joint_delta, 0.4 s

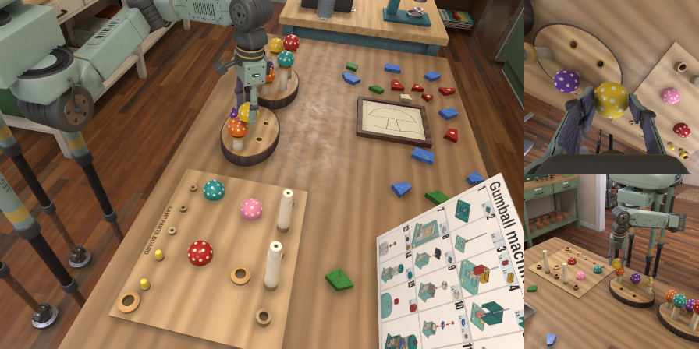R joints -78 105 72 109 69 102 115, 634 153 171, 0 -1 -100, 49 -87 0, 54. Torso joints 591. Base. Camera 759 -581 689, -8 70 -71, 99 15 5

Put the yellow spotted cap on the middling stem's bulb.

R421511509415516518708495 B500500500
